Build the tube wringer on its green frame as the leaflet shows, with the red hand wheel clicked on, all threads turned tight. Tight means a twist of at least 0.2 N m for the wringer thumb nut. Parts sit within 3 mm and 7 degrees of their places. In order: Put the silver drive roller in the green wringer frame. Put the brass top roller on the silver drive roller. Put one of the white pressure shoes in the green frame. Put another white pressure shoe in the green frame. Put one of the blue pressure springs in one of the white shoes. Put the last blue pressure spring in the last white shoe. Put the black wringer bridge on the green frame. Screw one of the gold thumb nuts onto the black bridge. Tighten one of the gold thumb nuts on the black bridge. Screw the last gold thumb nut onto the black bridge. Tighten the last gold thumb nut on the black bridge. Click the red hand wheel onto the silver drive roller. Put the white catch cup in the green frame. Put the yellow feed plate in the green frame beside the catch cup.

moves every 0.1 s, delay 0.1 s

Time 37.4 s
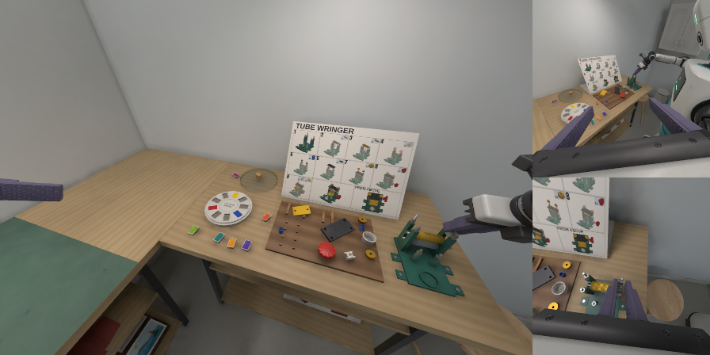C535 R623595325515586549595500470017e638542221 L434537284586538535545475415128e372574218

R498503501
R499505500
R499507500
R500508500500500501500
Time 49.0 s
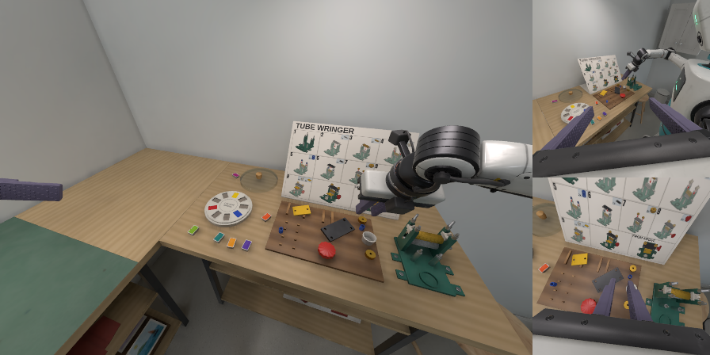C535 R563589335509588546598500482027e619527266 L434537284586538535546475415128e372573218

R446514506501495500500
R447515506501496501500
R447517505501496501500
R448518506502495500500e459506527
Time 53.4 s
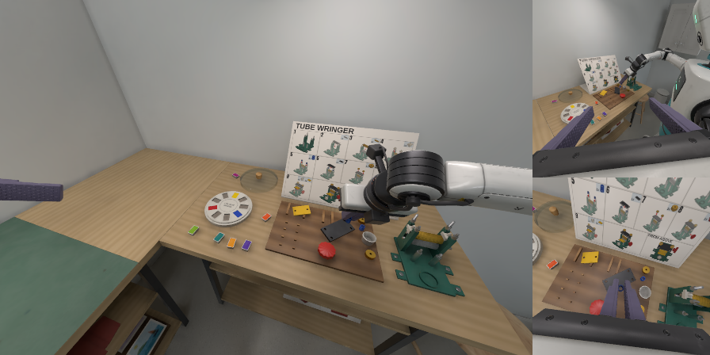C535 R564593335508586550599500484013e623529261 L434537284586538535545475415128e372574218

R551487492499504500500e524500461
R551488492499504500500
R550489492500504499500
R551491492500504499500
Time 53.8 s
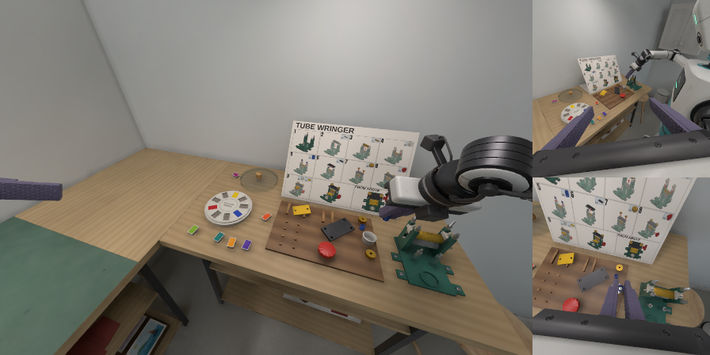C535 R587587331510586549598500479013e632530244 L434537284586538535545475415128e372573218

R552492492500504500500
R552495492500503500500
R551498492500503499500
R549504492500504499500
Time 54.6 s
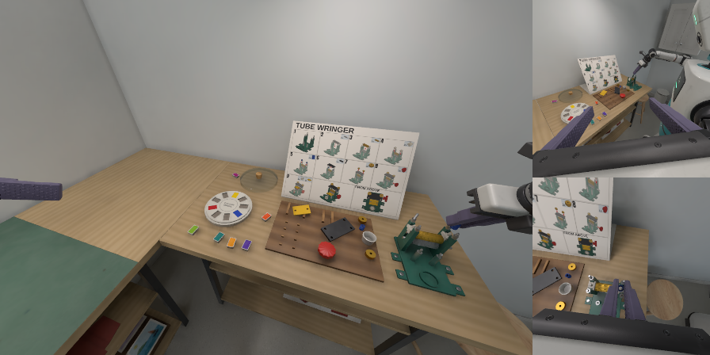C535 R623591325514586548596500471013e638537222 L434537284586538535545475415128e372573218

R501506500
R500502500
R500501500
hold
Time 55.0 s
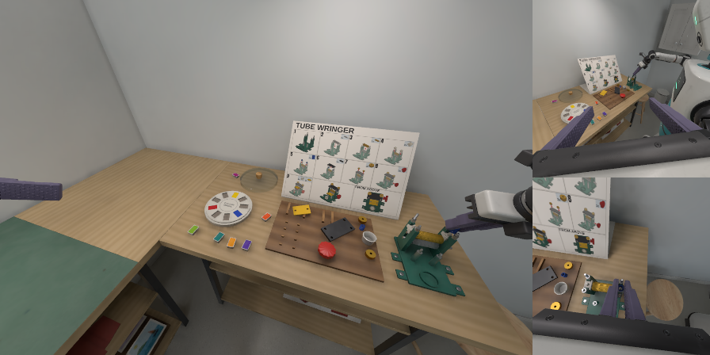C535 R623593325515586548596500471013e638537222 L434537284586538535545475415128e372573218

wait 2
R500501500
R500502501501501500500
R500504501
R500506500
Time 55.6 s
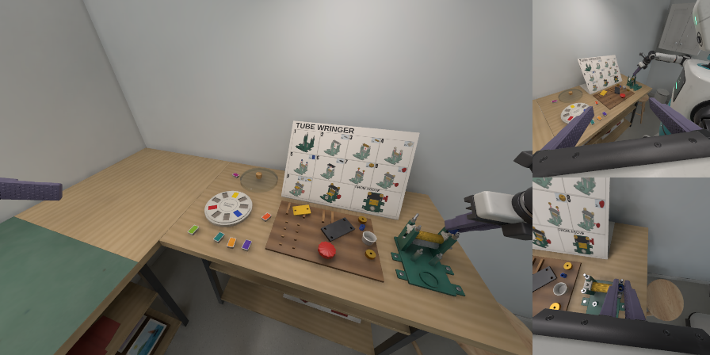C535 R623593325515586549595500470013e638538221 L434537284586538535545475415128e372573218

R500507499
R500506499
R499504500
hold
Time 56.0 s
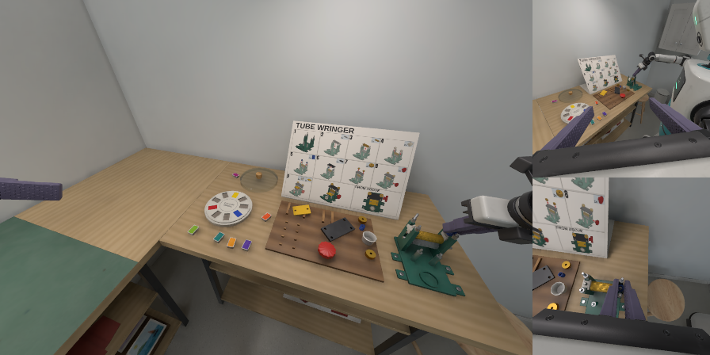C535 R623596325515586549595500470013e638538221 L434537284586538535545475415128e372573218

hold
hold
R500500500500500500510
hold
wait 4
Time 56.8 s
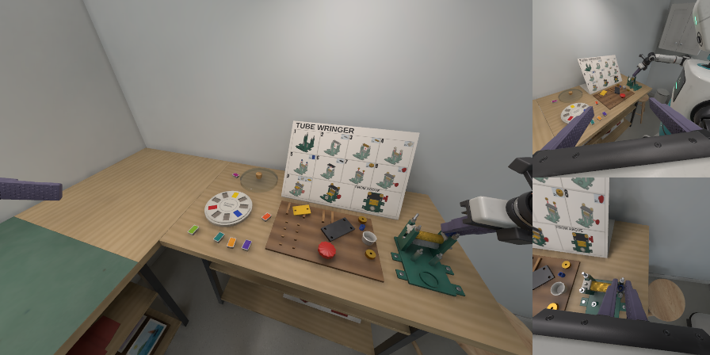C535 R623596325515586549595500470023e638538221 L434537284586538535545475415128e372573218

R500494500
R500485500
R493477503500501500500
R479474507500503500500e497488519
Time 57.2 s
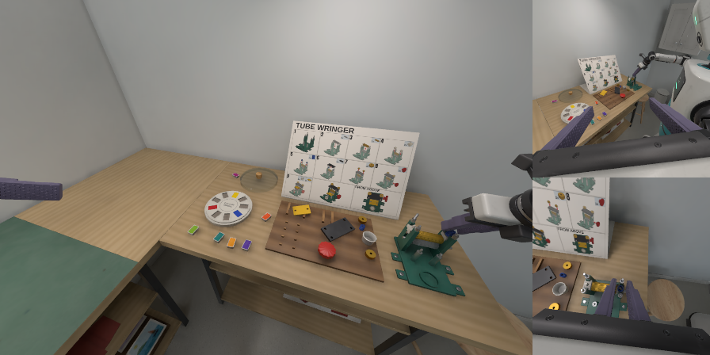C535 R623592325515586549595500470023e638537222 L434537284586538535545475415128e372573218

R465480512499505500505
R455491516499507500500
R451504517499507500500
R451511518500507500500e482490550
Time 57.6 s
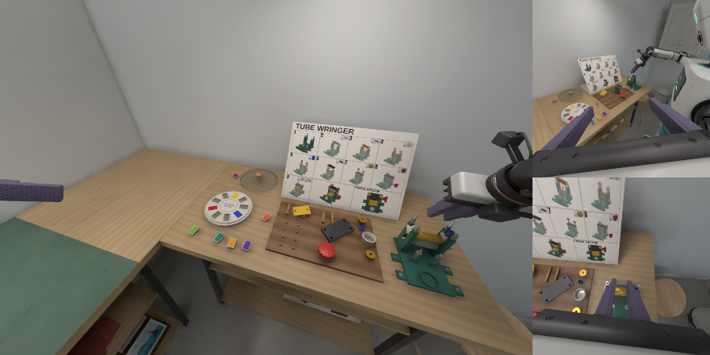C535 R606586331519586547592500462023e634532240 L434538284586538535545475415128e372574218

R453518518500507500500e479493549
R455523518500507500500e476499548
R461531516500506500500e475504543
R470536515500506500500
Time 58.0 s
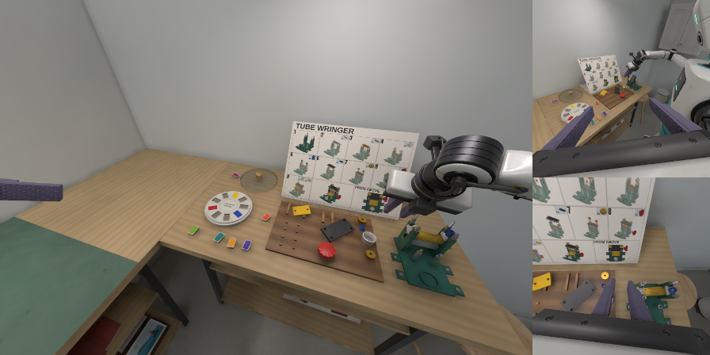C535 R586595339524587544588500452028e624531261 L434537284586538535546475415128e372574218

R481535512500505501500
R492528508500503501500
R499517504
R500507501
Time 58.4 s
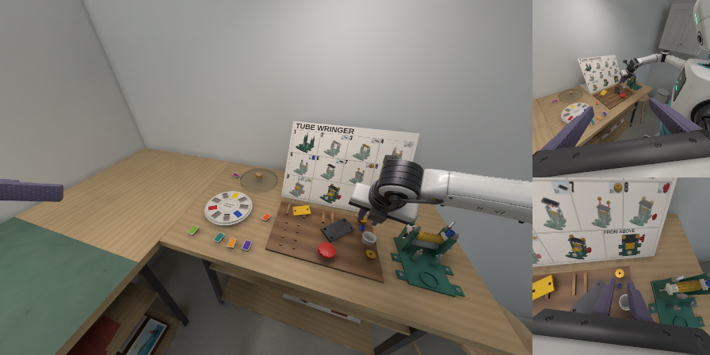C535 R579608343527587542585500447028e618536268 L434537284586538535545475415128e372574218

hold
hold
hold
R501507502
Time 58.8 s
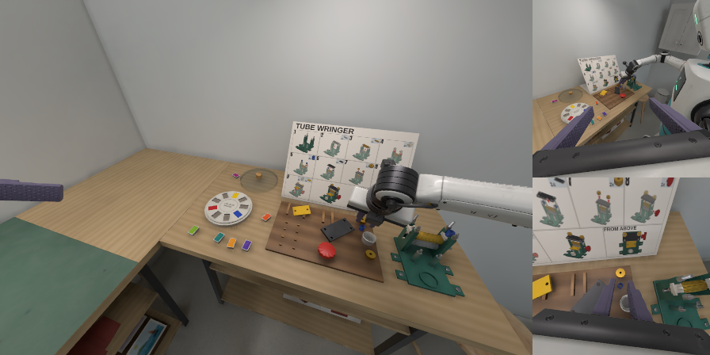C535 R579609343526587542585500447028e618536268 L434537284586538535545475415128e372574218

R502514504
R503518504
R503516504
R501509502
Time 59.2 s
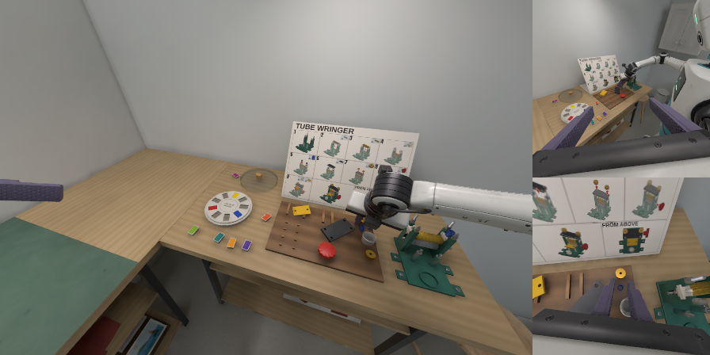C535 R580616345526587542585500447028e618539269 L434537284586538535545475415128e372574218

R500503501501500500500
hold
R500500500500500500472
hold
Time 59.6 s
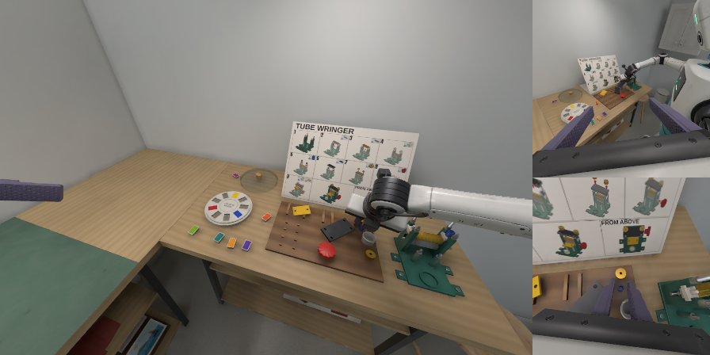C535 R580616345526587543585500447028e618540269 L434537284586538535545475415128e372574218

hold
hold
hold
hold
R500490500
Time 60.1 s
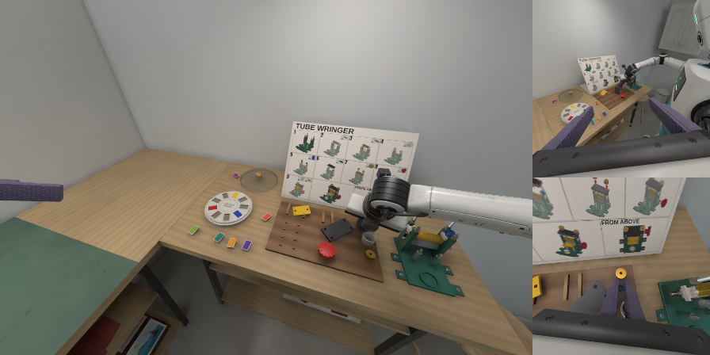C535 R580616345526587543585500447013e618540269 L434537284586538535545475415128e372574218

R500479500e500488499
R501466499500498500500e503481495
R502456498500496500500
R504449498500496500500
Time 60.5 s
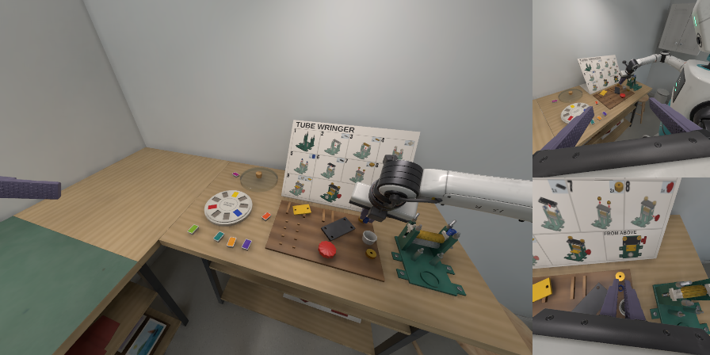C535 R581601345525586544586501449013e620532266 L434536284586538535545475415128e371573219

R505449497499496500500
R508449496499496500500
R511449494500495500500
R515451490500495500500e510482480
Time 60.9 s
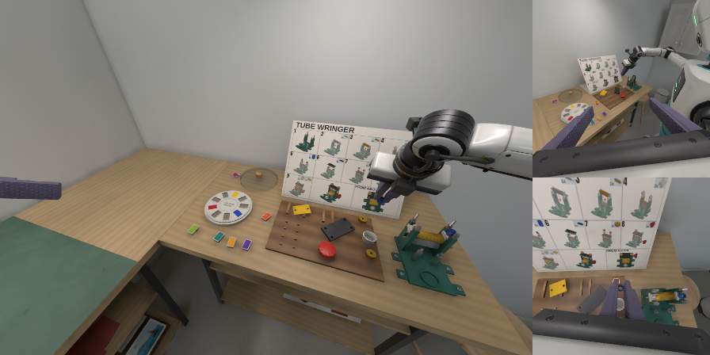C535 R584579343522587545590501456013e623525260 L434536284586538535545475415128e371573219

R520456487500495499500e512486477
R529470483500496499500
R535488479500496500500
R531514481500495500500
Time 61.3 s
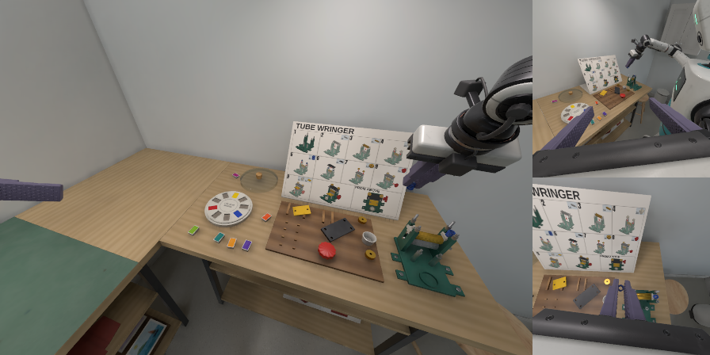C535 R596566335519586547593500462013e630524247 L434537284586538535545475415128e372574218

R523536486500495500500
R514547492499496500500
R508547496500496500500
R504538498500497500500
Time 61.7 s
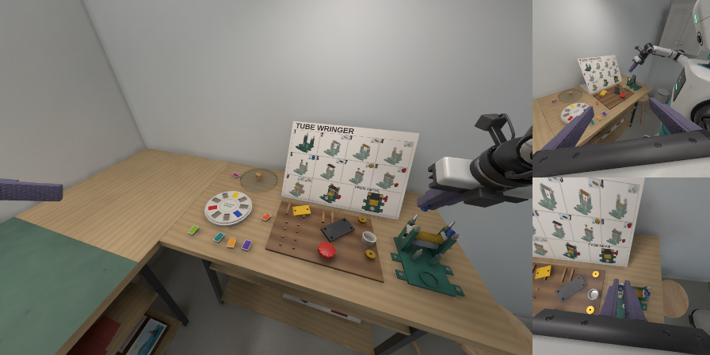C535 R603584331516586548595500469013e635532237 L434537284586538535545475415128e372574218

R501527498500498500500
R500515500
R500507500
R500503500
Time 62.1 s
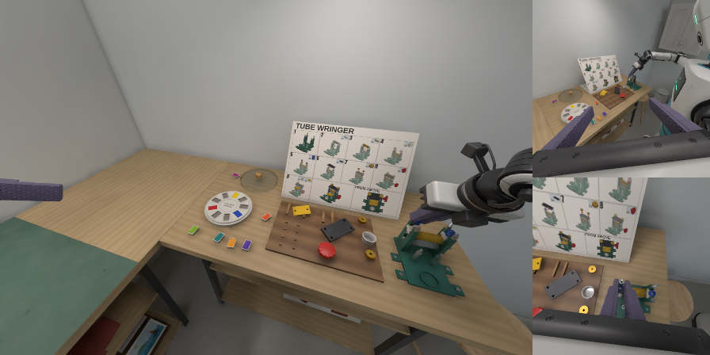C535 R603592331515586548596500470013e635535236 L434537284586538535545475415128e372574218

hold
hold
hold
R500502500
R500504500
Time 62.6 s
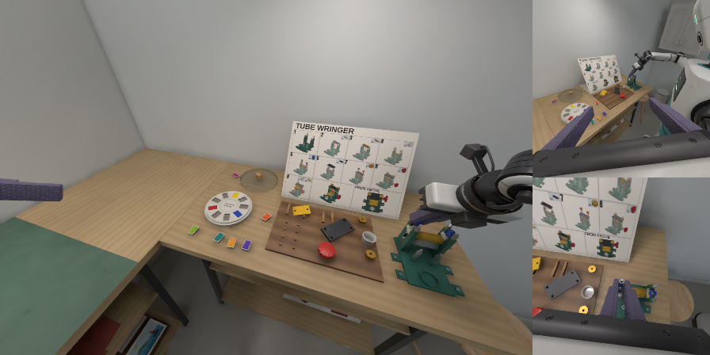C535 R603593331515586548596500470013e635535236 L434537284586538535545475415128e372574218

R500505500
R500506500
R500506500
R500506500
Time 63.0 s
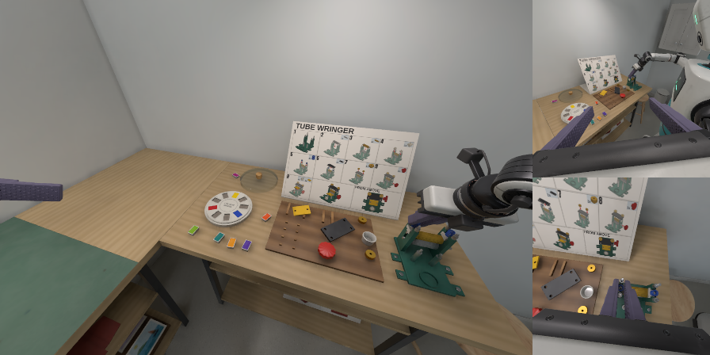C535 R603595331515586548595500470013e635535236 L434537284586538535545475415128e372574218

R500504500
hold
hold
R500500500500500500510
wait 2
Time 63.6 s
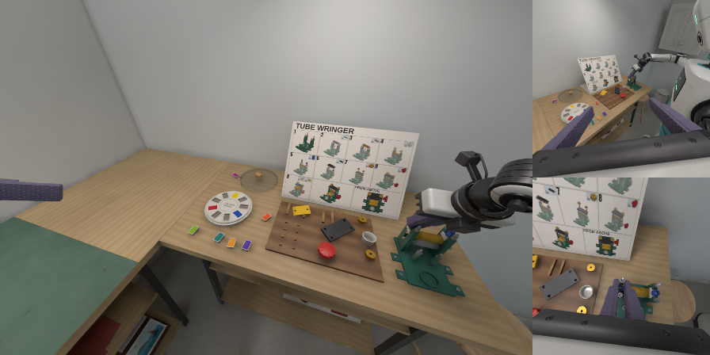C535 R603596331515586548595500470013e635536236 L434537284586538535545475415128e372574218

hold
R500499500
R500492500e500494499
R499483500500499500500
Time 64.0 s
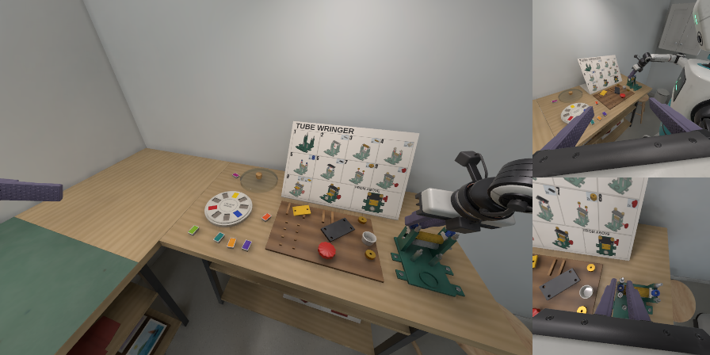C535 R603596331515586548595500470023e635535236 L434537284586538535545475415128e372574218

R491476502501495500500
R481475503501490500540
R469482506502486499540
R461493507502484499540
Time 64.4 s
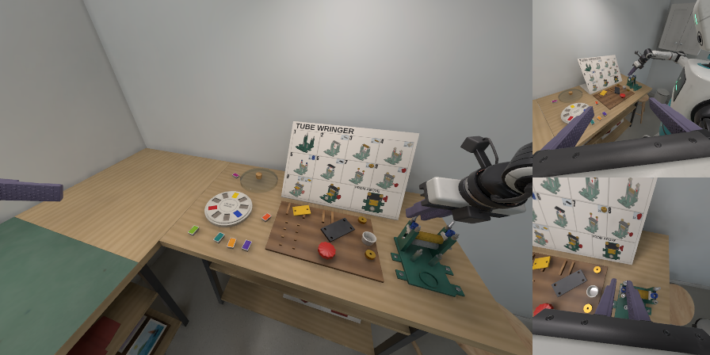C535 R598586332510586551598500480023e635532238 L434537284586538535545475415128e372574218

R458503508502483500540
R457510508502483500540
R459515508502483500540e495500515
R461519508502483501540e494501515
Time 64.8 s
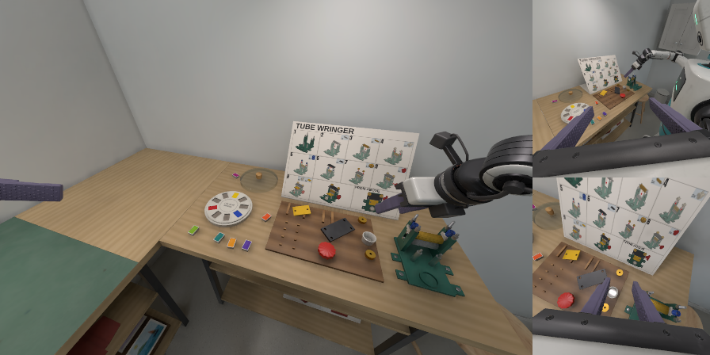C535 R579588335497584554600499506063e632532245 L434537284586538535545475415128e372574218

R464522509503483501540
R467526508503483501540
R474529507502484501523
R481530507502486501500
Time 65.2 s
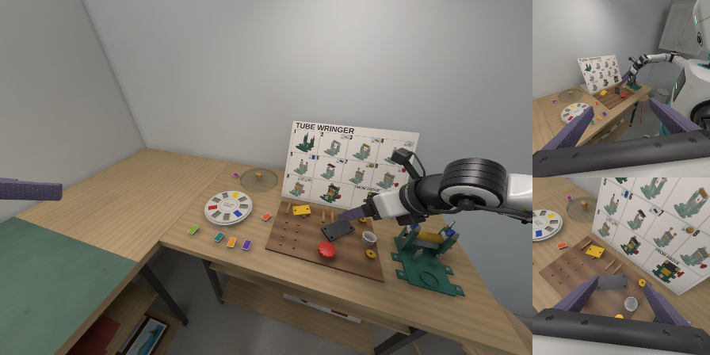C535 R564598339483582554595500531118e630535252 L434537284586538535545475415128e372573218

R488525506502490501500
R494518504501494501500
R498509502
hold
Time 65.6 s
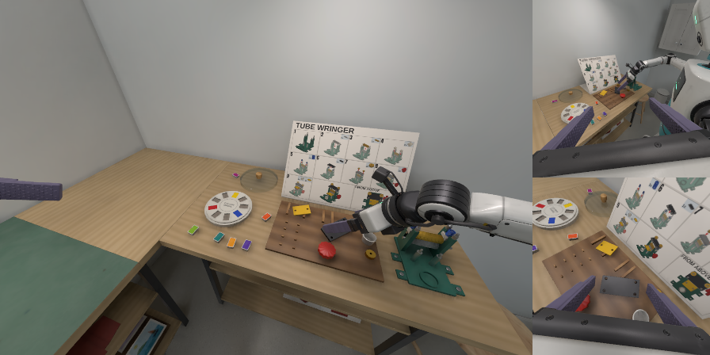C535 R559608341475581553590500543118e629539254 L434537284586538535545475415128e372573218

hold
R499508502
R498516504
R498518505
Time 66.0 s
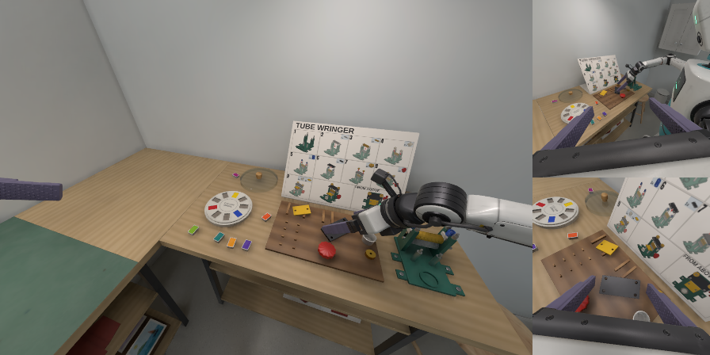C535 R559611342475581553590500543118e628541255 L434537284586538535545475415128e372573218

R498515505e496502507
R498509503
hold
hold
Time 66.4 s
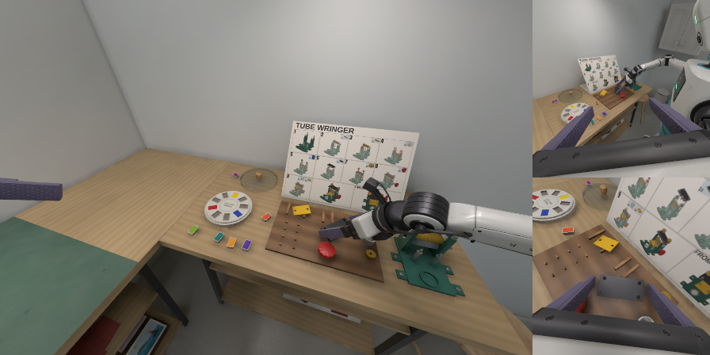C535 R558616344475581553590500543118e627541257 L434537284586538535545475415128e372573218

R501500500500500499460
R501500500500500499460
R500500500500500500460
hold
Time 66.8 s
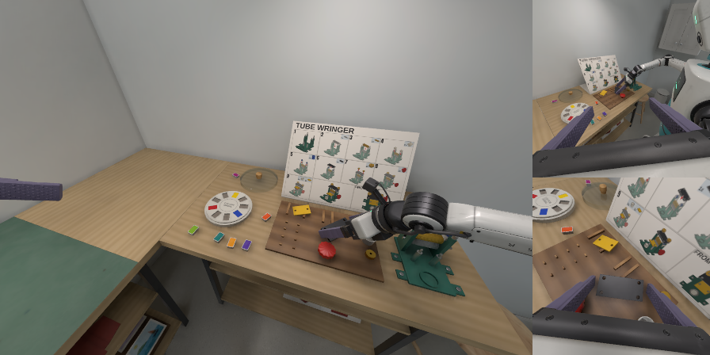C535 R559616344475581553590499543118e627541257 L434537284586538535545475415128e372573218

hold
hold
R500500500500500500460
R500500500500500500490
R500500500500500500490
R500500500500500500490
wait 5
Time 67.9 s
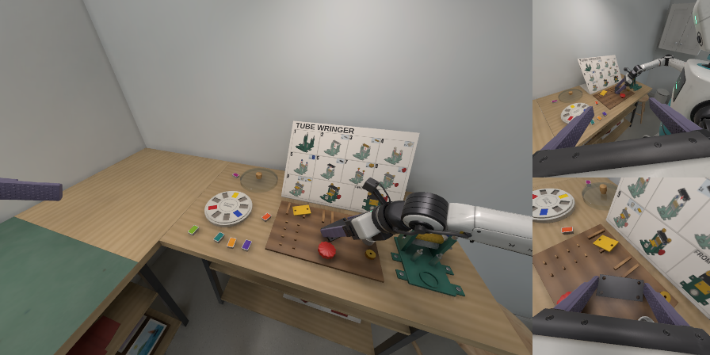C535 R559616344475581553590499543103e627541257 L434537284586538535545475415128e372573218

R500491500
R502481500500502500500
R508471498499507500500
R517465495497511499500
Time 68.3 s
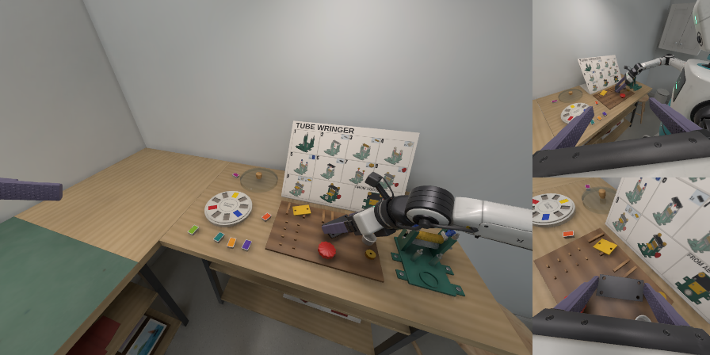C535 R560609343478581553592500539103e628539255 L434537284586538535545475415128e372573218

R526463493496514499500
R534464491496516499500
R540467489496517499500
R544471488496517499500e508488480
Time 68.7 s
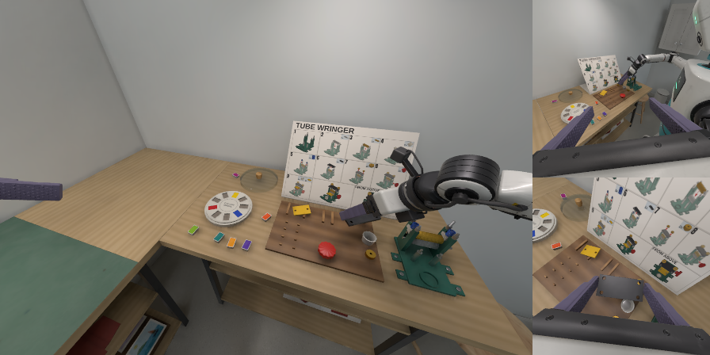C535 R574593339491585552599500517103e631533249 L434537284586538535545475415128e372573218

R546475487496517499500
R548478486496517500500
R549482485496517500500
R550486485496517500500
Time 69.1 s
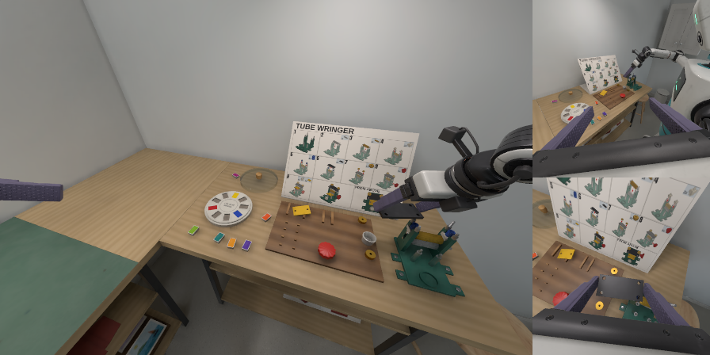C535 R595584333504588548600500492103e634531239 L434537284586538535545475415128e372574218

R547494486496515500500
R542502488496513500500
R528509492498510500500
R514514496499506500500
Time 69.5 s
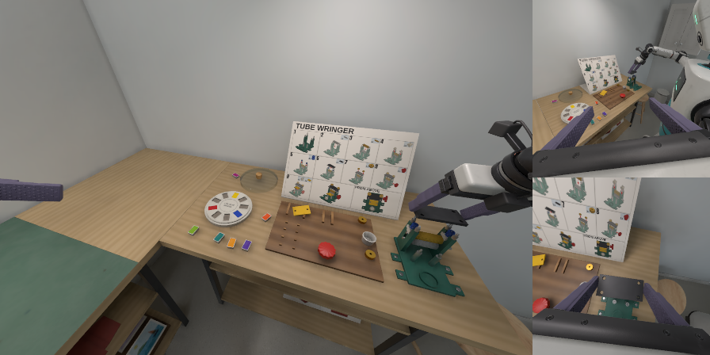C535 R612584328512590542596500472103e636533233 L434537284586538535545475415128e372574218

R505511498
R501505500
R499502500
R499502500
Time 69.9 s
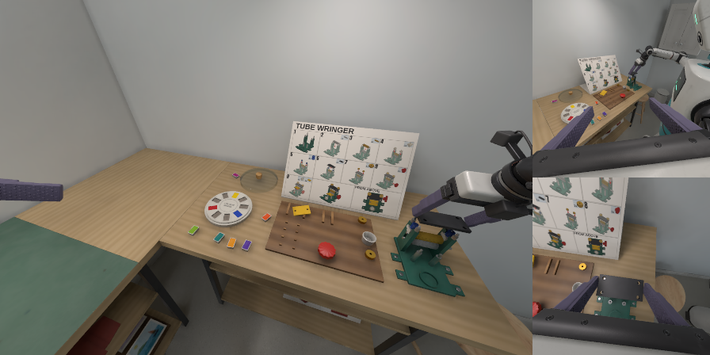C535 R613587328513590542595500470103e636534232 L434537284586538535545475415128e372574218

hold
R500500500
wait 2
R500500500
R501501500500501500500
R501503500
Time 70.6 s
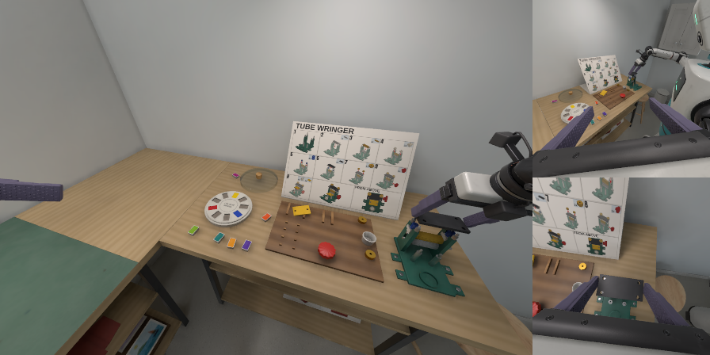C535 R613588328513590542595500470103e636534232 L434537284586538535545475415128e372574218

R500505500
R500507500
R500508500
R500509500
